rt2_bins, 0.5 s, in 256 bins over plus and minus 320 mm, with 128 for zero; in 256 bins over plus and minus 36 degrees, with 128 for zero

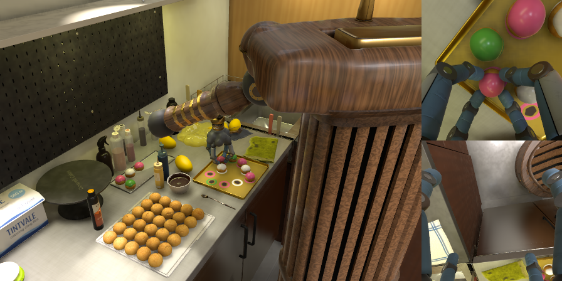R 426 -360 229, 0 0 -100, 4 100 0, 195, tips 0 -110 179, 109 0 179, 0 109 179, -109 0 179. L 630 277 30, 0 -7 -100, -63 -77 5, 40, tips 0 30 178, 31 0 178, 0 -30 179, -29 0 179. Base. Camera -861 521 1035, 85 -11 -51, -13 -99 0

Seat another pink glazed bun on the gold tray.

0 128 128 128 128 128 128 0 128 128 128 128 128 128 128 128 128 128 128 128 128 128 133 128 128 128 178 128 132 128 132 128 128 128 123 128 124 128 128 128 128 128
